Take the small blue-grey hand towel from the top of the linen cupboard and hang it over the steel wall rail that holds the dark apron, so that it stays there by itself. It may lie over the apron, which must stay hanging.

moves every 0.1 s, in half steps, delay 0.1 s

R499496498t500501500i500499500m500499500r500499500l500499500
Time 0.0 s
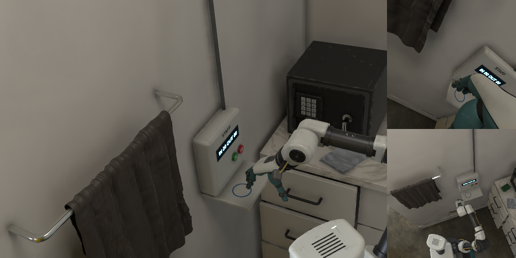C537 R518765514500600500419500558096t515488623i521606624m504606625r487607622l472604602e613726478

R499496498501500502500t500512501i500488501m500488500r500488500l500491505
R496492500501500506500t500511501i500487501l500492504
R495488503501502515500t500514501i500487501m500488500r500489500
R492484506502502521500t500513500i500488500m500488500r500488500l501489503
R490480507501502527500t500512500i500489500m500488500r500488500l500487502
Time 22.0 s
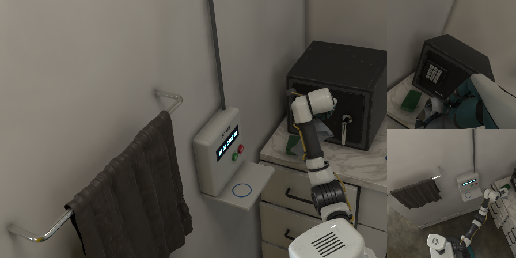C537 R572774615489596527544480587000t517542623i522553627m506550624r487547621l472549610e567798533

hold
hold
R501496497
hold
R501496497
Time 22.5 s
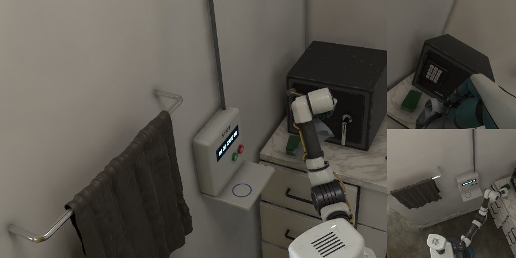C537 R572774615489596527544480587000t517542623i522553627m506550624r487547621l472549610e567798533

hold
hold
hold
hold
hold
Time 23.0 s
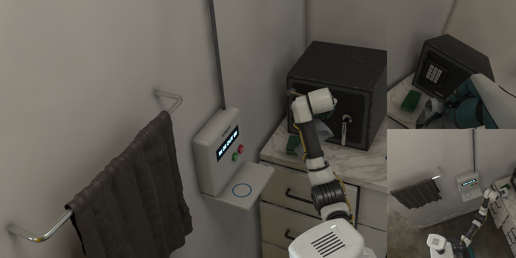C537 R572774615489596527544480587000t517542623i522553627m506550624r487547621l472549610e567798533

hold
hold
hold
hold
hold
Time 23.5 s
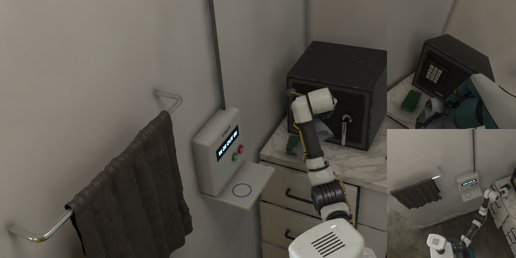C537 R572774615489596527544480587000t517542623i522553627m506550624r487547621l472549610e567798533

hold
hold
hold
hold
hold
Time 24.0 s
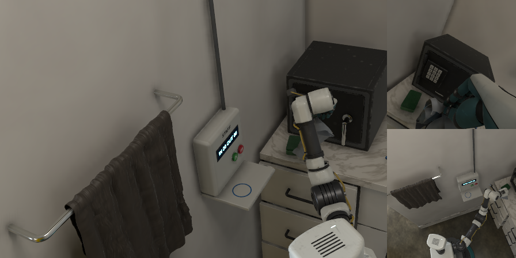C537 R572774615489596527544480587000t517542623i522553627m506550624r487547621l472549610e567798533

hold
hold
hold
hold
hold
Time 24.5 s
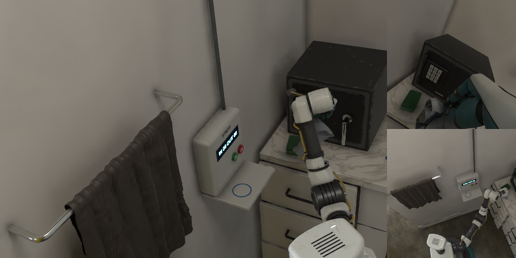C537 R572774615489596527544480587000t517542623i522553627m506550624r487547621l472549610e567798533

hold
R494484492503498501500
R485472485507496501500
R474454477510492502500
R468442469510490502500
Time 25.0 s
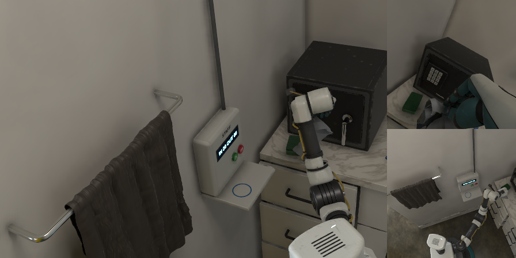C537 R569770613487594531542477588000t517542623i522553627m506550624r487547621l472549610e565797533

R461426460513488502500
R453416455517486502500
R451410451520486503500
R450410447518484504500
R450412445518484504500
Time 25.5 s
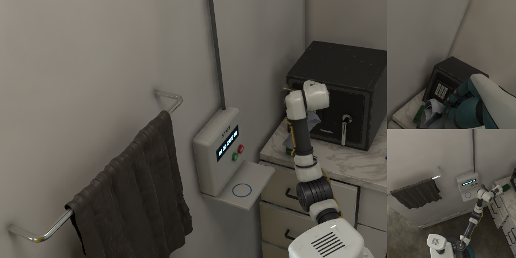C537 R557749603481589542532466588000t517542623i522553627m506550624r487547621l472549610e553788531

R450412443518484504500
R451414442521484505500
R452414439521484505500
R454416438518484504500
R453416437518482504500
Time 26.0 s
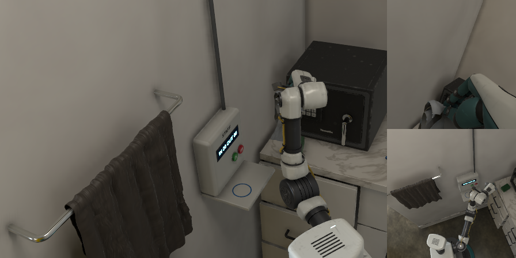C537 R542725587470579553520450585000t517542623i522553627m506550624r487547621l472549610e540776524

R454418434518482504500
R455420431518484504500
R455420431518484504500
R455420431520484503500
R456422430518484504500
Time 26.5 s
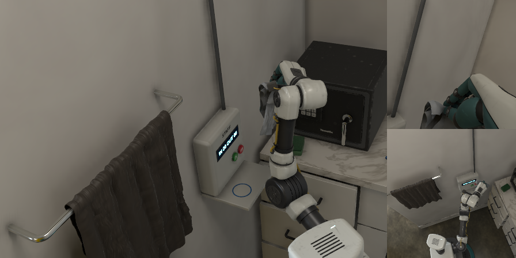C537 R531707572460569560511439578000t517542623i522553627m506550624r487547621l472549610e530764514

R455424429518482504500
R456424426521482505500
R456424426521484505500
R455426424518484504500
R454428425518484504500
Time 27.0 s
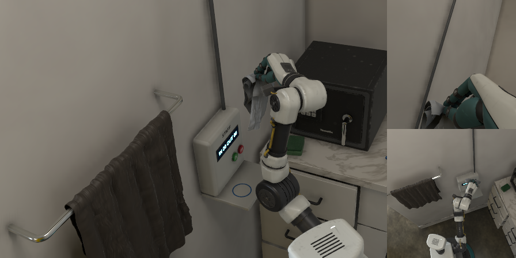C537 R519687554449558564502427568000t517542623i522553626m506550624r487547621l472549610e524753501

R455430424520484503500
R455428424520482503500
R455430424520482503500
R453432423521484505500
R450432422522484504500
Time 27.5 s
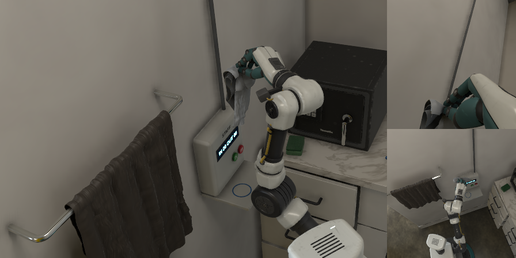C537 R507669535438545564495416554000t517542623i522553626m506550624r487547621l472549610e520745488

R450432422522482504500
R450434422521482505500
R446436424521482505500
R443438426522482504500
R441440427523482506500
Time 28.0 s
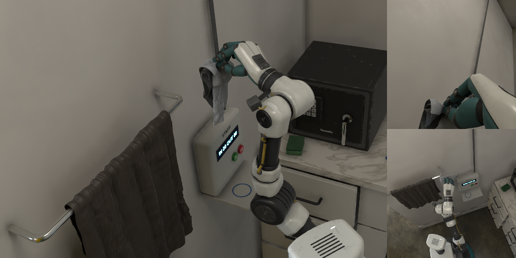C537 R492652516427531561491407536000t517542623i522553626m506550624r487547621l472549610e519738476

R436442430523482506500
R431446434523482506500
R429452443523482506500
R425458452523480506500
R420468465522482507500
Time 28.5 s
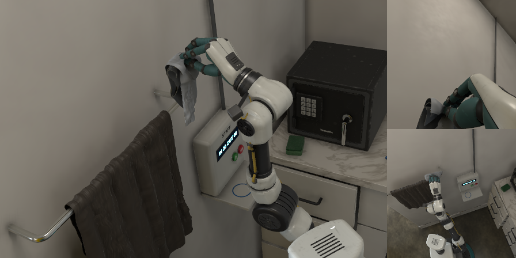C537 R473639501417516553491402515000t517542623i522553626m506550624r487547621l472549610e520734468

R418476478520482508500
R415488489518484509500
R419498497518484509500
R423510504515486508500
R431518511514486506500
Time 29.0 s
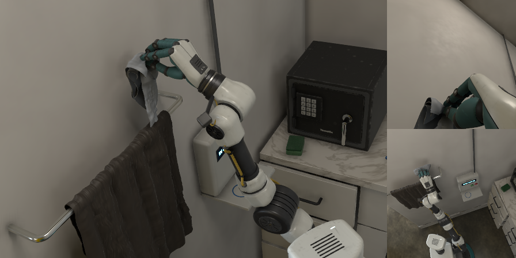C537 R450638499409502542496400497000t517542623i522553626m506550624r487547621l472549610e520734466

R443532512510488502500
R458542511508488498500
R480552501505490493500
R500556496503492489500
R514552488502492490500
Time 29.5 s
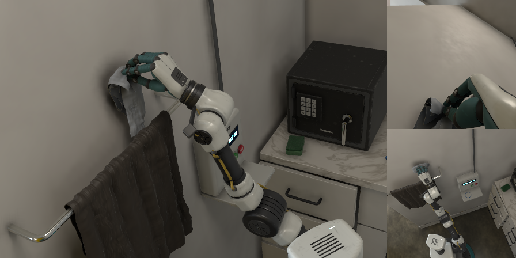C537 R443651501406504534492401491000t517542623i522553626m506550624r487547621l472549610e511746473

R521548484502492490500
R526544482502494490500
R527540483502496490500
R526536482503496492500
R525534482503494492500
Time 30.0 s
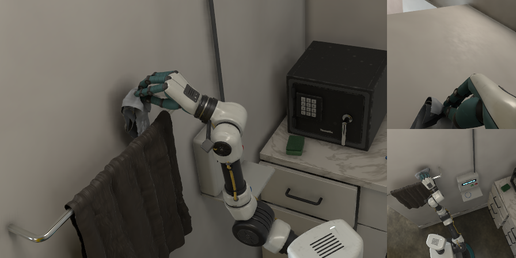C537 R449662498405510530486402490000t517542623i522553626m506550624r487547621l472549610e505758477

R525534482501494493500
R526532484501496493500
R526530482502496495500
R525528480502496495500
R524530481502496495500
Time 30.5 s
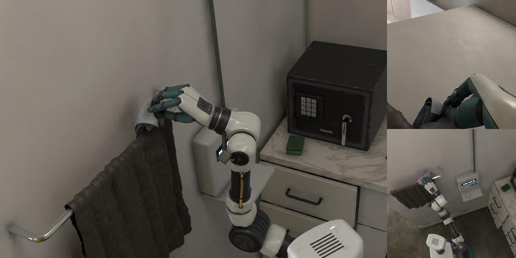C537 R455671494405515526481402488000t517542623i522553626m506550624r487547621l472549610e502765478

R522528482502496495500
R521526484502496495500
R521526484502498495500
R519524485502498495500
R518518486
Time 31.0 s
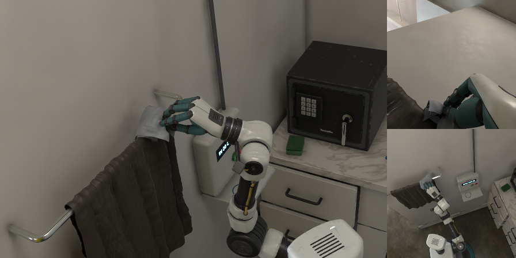C537 R461679491405519524478403487000t517542623i522553626m506550624r487547621l472549610e500771479

R511510490501498497500
hold
hold
hold
hold
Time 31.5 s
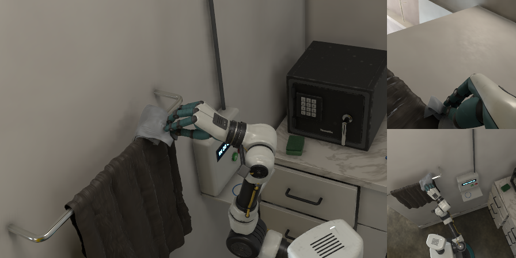C537 R462681490405520523477404486000t517542623i522553626m506550624r487547621l472549610e500771479

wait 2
Rt504536479i496474487m499491495
Rt502522488i498487494m499500498r499508502l498507501
Rt499494499i499509499m499517501r499521502l498519501
Rt499475501i499523499m500522501r500524501l500526500
Rt499470502i499524499m500520501r500523500
Ri499518499m500514500r501512499l501510499
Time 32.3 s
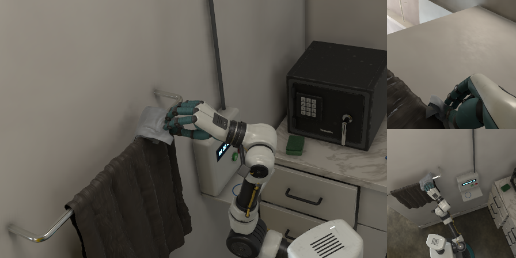C537 R462680490405520523477404486032t515524624i522572626m504570625r487572623l471574610e500771479

Rt500491500i499506499r501506499l501507499
Rt500499500i500501500
hold
hold
hold
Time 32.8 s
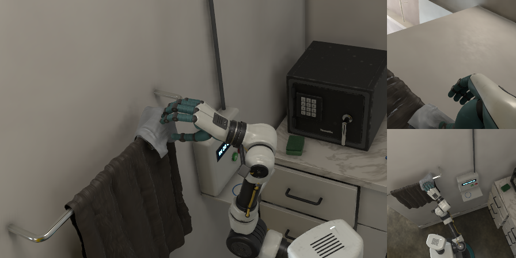C537 R462680490405520523477404486047t515515624i521578625m504578625r488578622l472580609e500771479

hold
hold
hold
hold
hold
